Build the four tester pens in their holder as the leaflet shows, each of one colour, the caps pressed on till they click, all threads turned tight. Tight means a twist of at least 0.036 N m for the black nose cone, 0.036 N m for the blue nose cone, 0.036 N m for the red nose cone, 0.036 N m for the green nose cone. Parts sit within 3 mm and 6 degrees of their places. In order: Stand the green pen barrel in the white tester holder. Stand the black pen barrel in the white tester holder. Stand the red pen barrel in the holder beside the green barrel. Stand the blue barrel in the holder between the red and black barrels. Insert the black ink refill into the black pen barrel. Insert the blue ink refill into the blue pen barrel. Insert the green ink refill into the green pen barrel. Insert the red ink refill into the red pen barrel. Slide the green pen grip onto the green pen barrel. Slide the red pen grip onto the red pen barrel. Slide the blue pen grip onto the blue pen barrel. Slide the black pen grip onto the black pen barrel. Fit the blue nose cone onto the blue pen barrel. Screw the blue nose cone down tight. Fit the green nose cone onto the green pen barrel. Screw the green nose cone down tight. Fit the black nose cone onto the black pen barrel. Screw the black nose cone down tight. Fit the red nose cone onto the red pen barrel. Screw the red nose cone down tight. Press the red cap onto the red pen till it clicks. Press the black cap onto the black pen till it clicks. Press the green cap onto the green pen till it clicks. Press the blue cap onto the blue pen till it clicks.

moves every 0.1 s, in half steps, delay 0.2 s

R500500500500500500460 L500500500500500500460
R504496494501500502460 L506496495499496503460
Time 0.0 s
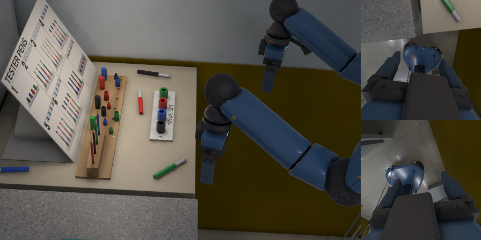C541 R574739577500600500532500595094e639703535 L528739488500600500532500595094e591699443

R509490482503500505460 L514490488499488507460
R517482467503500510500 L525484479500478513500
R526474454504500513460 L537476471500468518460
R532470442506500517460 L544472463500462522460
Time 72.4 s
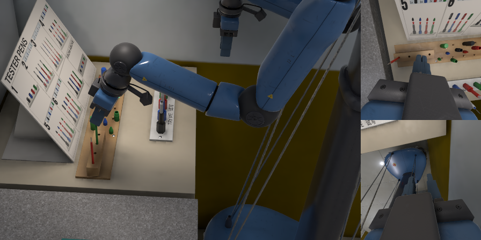C541 R542733602499600500504500600030e620690589 L455735524464593511530500595001e551695496

L507454510500504500500
L518460527500510500500
L532466547500518500500
L548470566500526500500
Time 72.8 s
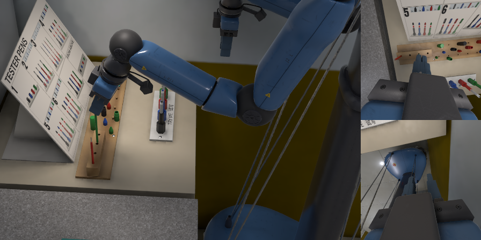C541 R542733602499600500504500600030e620690589 L456726526465593512532500595001e550695497

L558470581500532500500
L561472588500536500500
L563474587500538500500
L563474587499540498500
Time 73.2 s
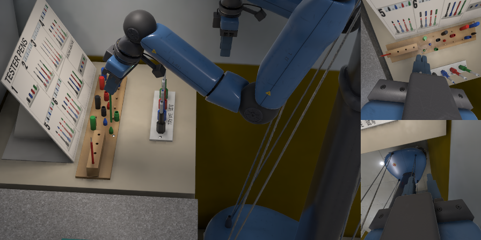C541 R542733602499600500504500600030e620690589 L467718541467593519551500586001e553696500

L561474588501540497500
L561472588502540499500
L563472587500540500500
L564474589500538500500
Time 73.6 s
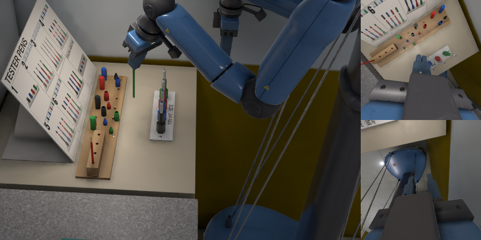C541 R542733602499600500504500600030e620690589 L479713558474593526572500569001e554695503

L558480581502532499500
L546486566502524499500
L535498548501518497500
L520508528501510497500
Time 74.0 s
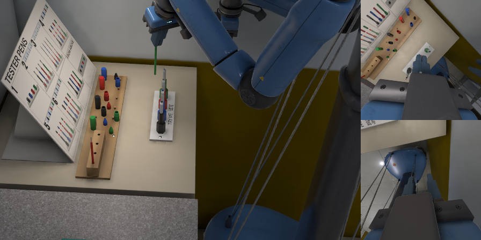C541 R543733603499600500504500600030e620690589 L494708579483593533590501544001e553693512

L508510512500504500500
hold
hold
L500500500
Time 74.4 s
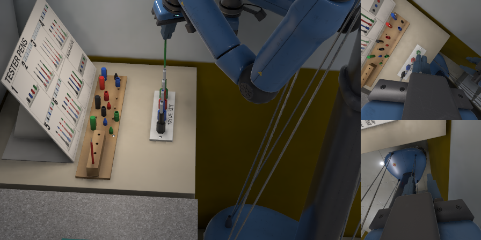C541 R542733603499600500504500600030e620690589 L498709585486593534592500538001e554693513

hold
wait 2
L500502500
L500504500
L500508500
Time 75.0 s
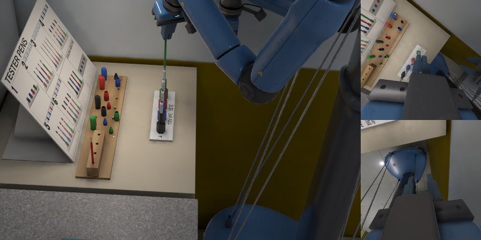C541 R542733603499600500504500600030e620690589 L498709585486593534592500538001e554693513

L500510500
L500514500
L500522500
L502534499
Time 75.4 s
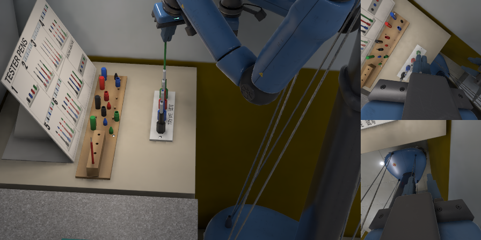C541 R542733602499600500504500600030e620690589 L498712585486593534592500538001e554693512

L501544497
L499554498
L500560500
L502562499
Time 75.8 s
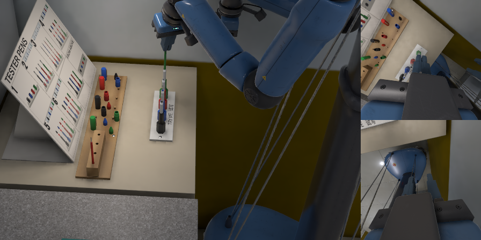C541 R542733602499600500504500600030e620690589 L498721585486593534592500538001e557695509

L500556500
L500544500
L500528500
L500514500
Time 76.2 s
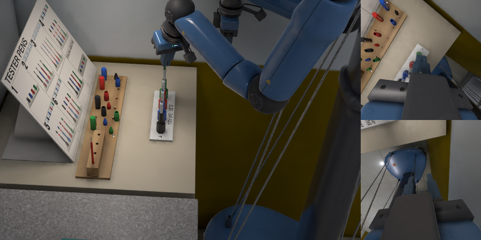C541 R542733602499600500504500600030e620690589 L498734585486593534592500538001e559696507

L500504500
hold
L500500500
hold
L500500500500502500515
hold
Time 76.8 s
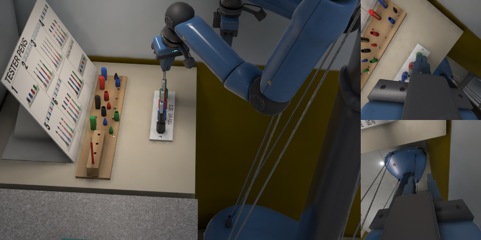C541 R542733602499600500504500600030e620690589 L498736585486593534592500538001e559696507

hold
hold
hold
hold
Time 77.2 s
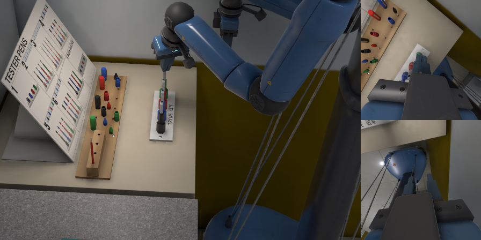C541 R542733602499600500504500600030e620690589 L498736585486593534593500538015e559696507

L504492494
L507482483
L505480478500498500500
L498484474
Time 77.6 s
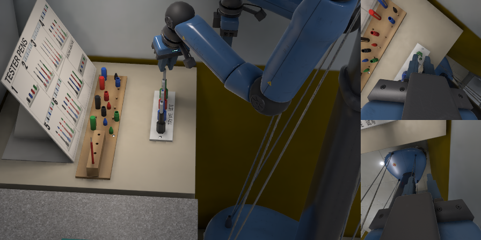C541 R542733603499600500504500600030e620690589 L499734583486593534593500538016e560696506

L489488465500496500500
L479490453500494500500
L466492436500492500500
L455494422500490500500
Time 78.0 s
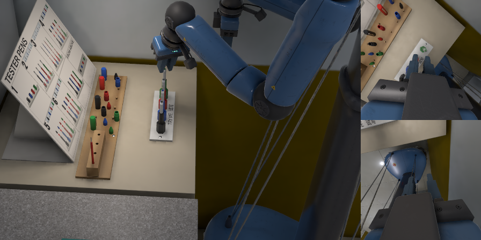C541 R543733603499600500504500600030e620690589 L496731575485593534591500540016e561697502

L447494415500488500500
L444494409500488500500
L443496408500486500500
L444496409500486500500
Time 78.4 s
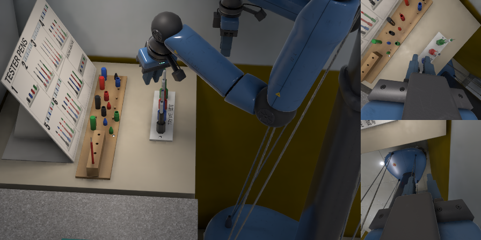C541 R542733602499600500504500600030e620690589 L485730556482593533588500548016e561698497

L444494409498486501500
L445494411498486501500
L444496409498486501500
L444496409498486501500
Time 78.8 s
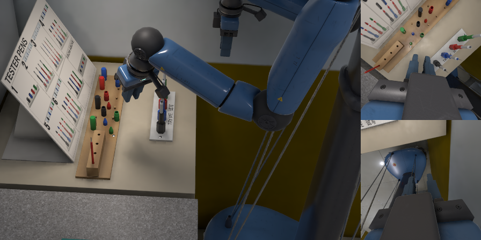C541 R542733602499600500504500600030e620690589 L473728536479593531582500557016e558697494

L445494411498486501500
L448496417500488500500
L454500429500490500500
L464506442498492501500
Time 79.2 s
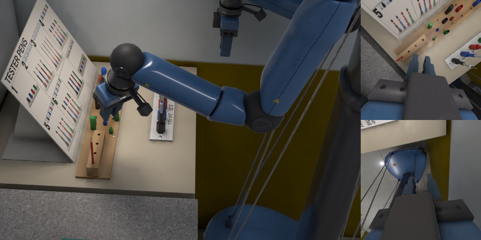C541 R542733602499600500504500600030e620690589 L460728516476593529576500565016e551696491

L474510457
L485514474498496501500
L493512490
hold
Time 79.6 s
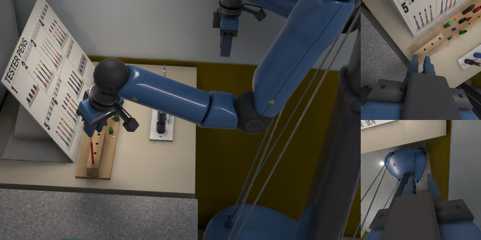C541 R542733602499600500504500600030e620690589 L454730506474593528573500568016e547695489

L500500500
hold
hold
L500508500
L500518500
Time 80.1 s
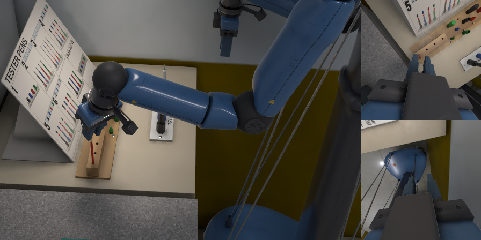C541 R542733602499600500504500600030e620690589 L454731506474593527573500569016e547695489

L500524500
L501524502
L500518500
L500510500
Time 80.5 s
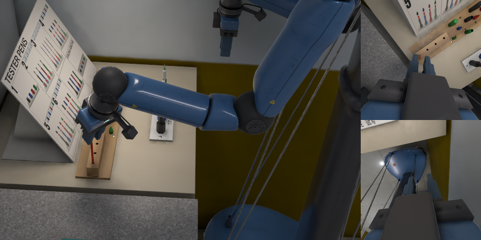C541 R542733602499600500504500600030e620690589 L454736506474593527573500568016e548695489

hold
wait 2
L500500500500500500484
hold
hold
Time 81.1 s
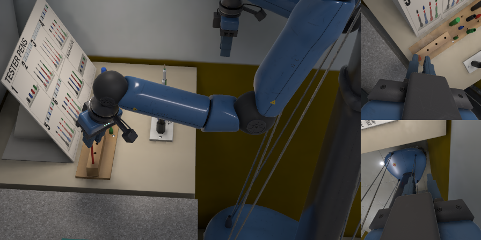C541 R542733602499600500504500600030e620690589 L454737506474593527573500569016e548695489

hold
hold
hold
L500490500
L500474500
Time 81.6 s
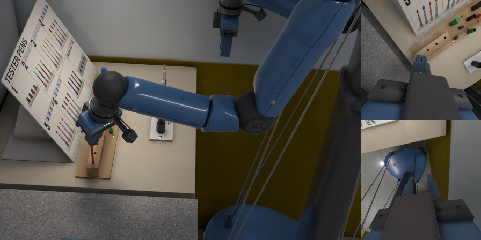C541 R542733602499600500504500600030e620690589 L454737506474593527573500569000e548695489

L500460500
L502454499
L507454510500502500500
L519460529502504499500
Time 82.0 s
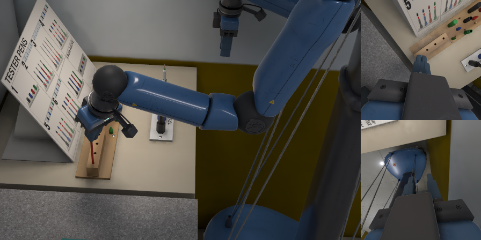C541 R542733602499600500504500600030e620690589 L454732506474593527573501569000e547695489

L535466552502508499500
L550470574500512500500
L560470589500514500500
L562472594500516500500
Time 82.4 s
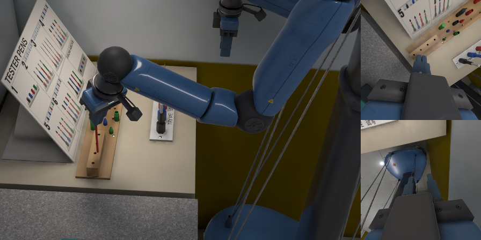C541 R542733602499600500504500600030e620690589 L458723512475593528575500566000e548695490

L562472594502516499500
L562472594502516499500
L565474595502518499500
L563474596503518501500
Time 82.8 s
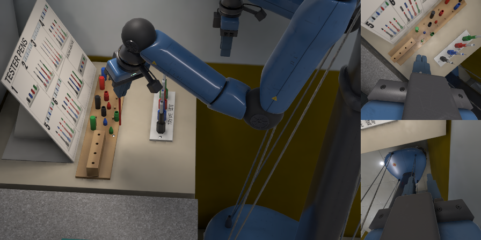C541 R543733603499600500504500600030e620690589 L473715535478593531583500556000e555696496

L563472596503516501500
L563472596502516499500
L559478587502514499500
L549486572502512499500
